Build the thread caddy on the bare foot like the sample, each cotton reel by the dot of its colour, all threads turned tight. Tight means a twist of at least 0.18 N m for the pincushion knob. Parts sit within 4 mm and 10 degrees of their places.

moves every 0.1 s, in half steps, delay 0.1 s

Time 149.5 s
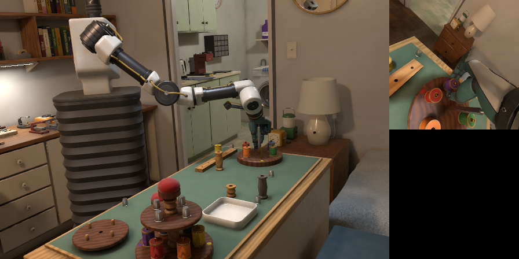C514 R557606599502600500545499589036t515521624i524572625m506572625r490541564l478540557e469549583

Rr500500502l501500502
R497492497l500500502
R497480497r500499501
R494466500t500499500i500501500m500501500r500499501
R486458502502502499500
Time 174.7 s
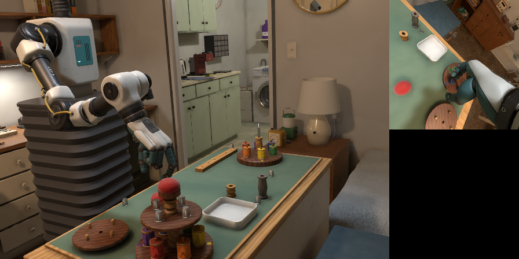C514 R462580454483598509587519454047t515516625i523578625m506577625r490541566l479539560e396551514

B494487464
B496491476
B498495489
hold
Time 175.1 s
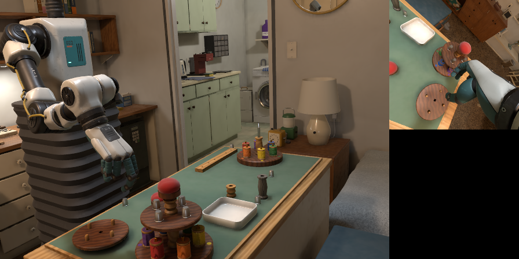C514 R447580445484598510583519448047t515516625i523578625m506577625r490541566l479539560e385551510

hold
hold
hold
hold
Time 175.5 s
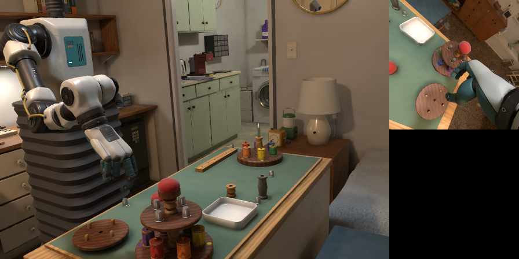C514 R448580446484598510583519448047t515516625i523578625m506577625r490541566l479539560e386551510

hold
hold
hold
hold
R497508501
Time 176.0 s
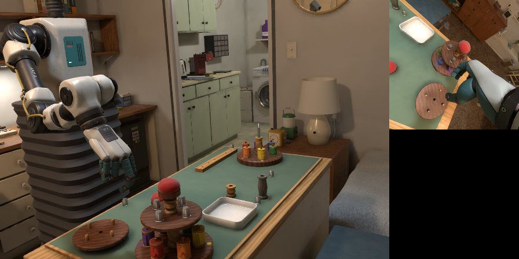C514 R448580445484598510583519448047t515516625i523578625m506577625r490541566l479539560e385551510

R496520500502502501500
R490548497502504504500
R490572494502504504500
R488586493501504505500
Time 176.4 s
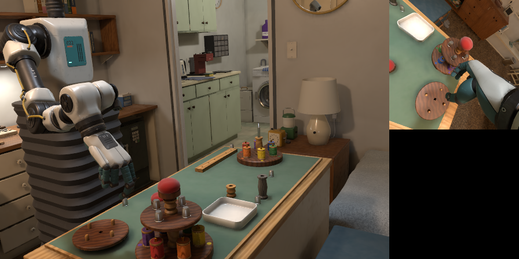C514 R446587444482598512582521447047t515516625i523578625m506577625r490541566l479539560e385551510

R490582494502504504500
R491566495502502504500
R495546497
R497524501
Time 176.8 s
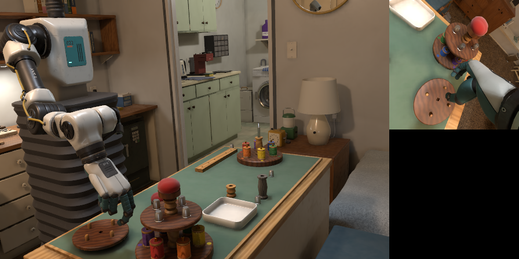C514 R445601443480597514581525446047t515516625i523578625m506577625r490541566l479539560e385551511

hold
hold
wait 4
R501498503
hold
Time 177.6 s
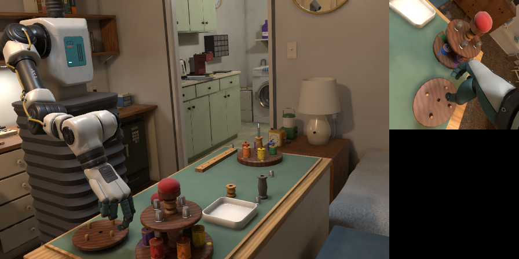C514 R444602443480597514581524446047t515516625i523578625m506577625r490541566l479539560e385552511

hold
R500500504
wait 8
R497516501500502500500
R497532498
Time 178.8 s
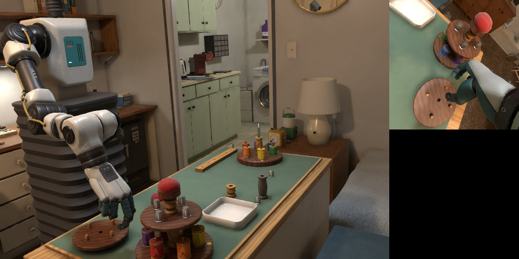C514 R445602443480597514581524446047t515516625i523578625m506577625r490541566l479539560e385552511

R497548498
R500548500
R499540502
R499528502
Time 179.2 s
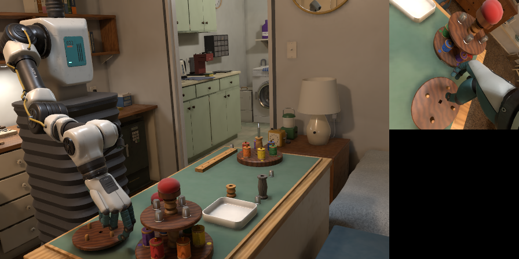C514 R444610443480597514580525445047t515516625i523578625m506577625r490541566l479539560e386551511

R499514502
hold
hold
Rt500507500i500495500m500495500
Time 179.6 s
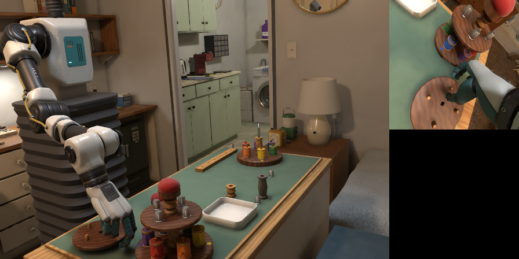C514 R444613443480597514580524445047t515516625i523578625m506577625r490541566l479539560e386551511

hold
Rm500495500
Rt500505500i500496500m500495500
Rt500505500i500496500m500495500
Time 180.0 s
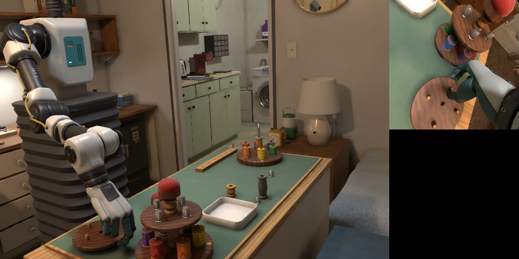C514 R444613442480597514580524445034t515523625i523573625m506572625r490541566l479539560e386551511

Rt500505500i500496500m500495500
Rt500501499i500496500m500500499
Rt500503499i501500500m500499499
Rt501508499i500499500m500497499r500500499l500500499
Rt501513498i500497499m500494499r500500497l501500497
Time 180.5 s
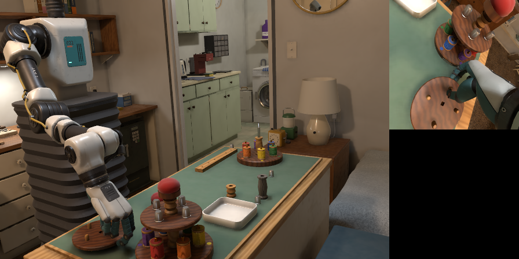C514 R444613442480597514580524445031t515524625i524570625m506570625r490541566l479539560e386551511

Rt501514497i499495499
Rm500493498r500500497
Ri499495499r500500497l501501497
hold
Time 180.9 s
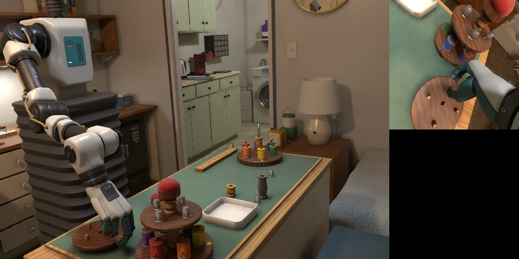C514 R444613442480597514580524445029t515525625i524570625m506569625r490540562l479539556e386551511

Rr500500497
Rr500501497l500500498
R501494503
R501484503r500501497l500500498
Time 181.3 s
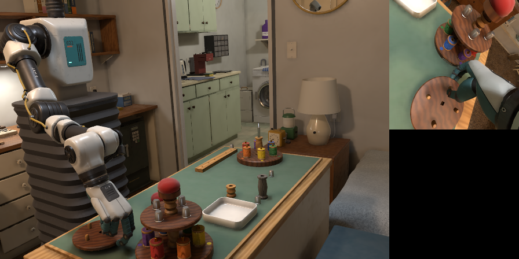C514 R444613443480597514580524445029t515525625i524570625m506569625r490541559l479540553e386551511

R503468502498506499500
R508454502500512500500
R516436500500522500500r500501498l500501499
R525418501500530500500
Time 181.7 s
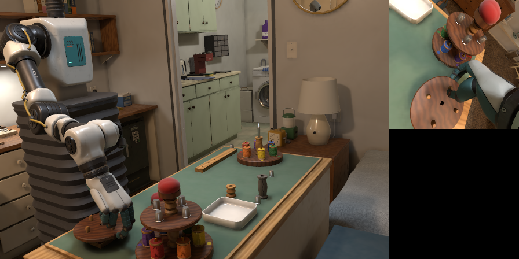C514 R446605442481597515576524440029t515525625i524570625m506569625r490542557l479540552e386551512

R531404499499538502500
R535398500499542502500
R533402499500542500500
R531406499500540500500
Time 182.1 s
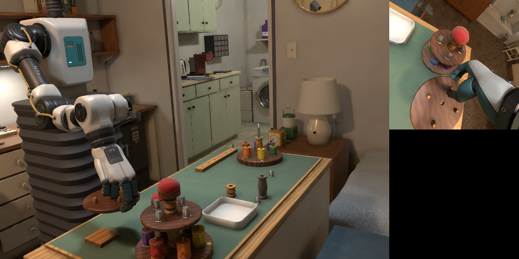C514 R452586442486597519557524421029t515525625i524570625m506569625r490542556l478541551e393546512

R525420501502534501500
R522436501502528501500
R517456503500522500500
R512474503500514500500
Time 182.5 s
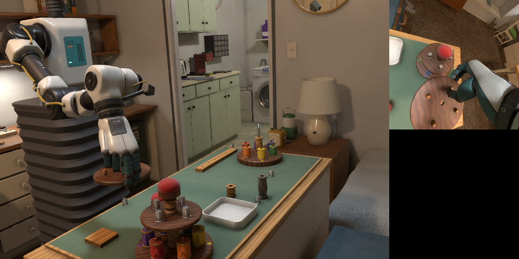C514 R457573442490597522540524412029t515525625i524570625m506569625r490542556l478541551e400540511

R506486501499508502500
hold
hold
hold
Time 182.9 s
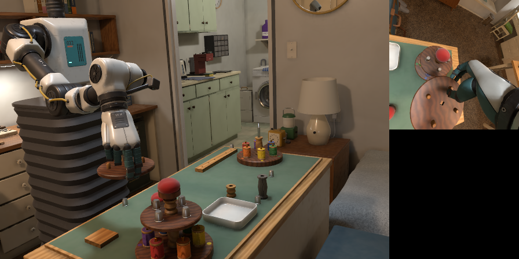C514 R458571441490597522537524410029t515525625i524570625m506569625r490542556l478541551e402538511

hold
B501502506
B502506517
B504511530
B506516541
B507520551
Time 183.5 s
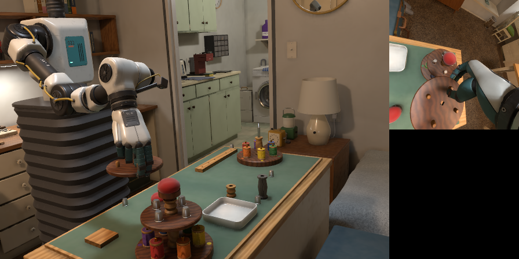C514 R469571448489597522542524413029t515525625i524570625m506569625r490542556l478541551e412538516

B508523561
B509526570
B509528576
B509530579
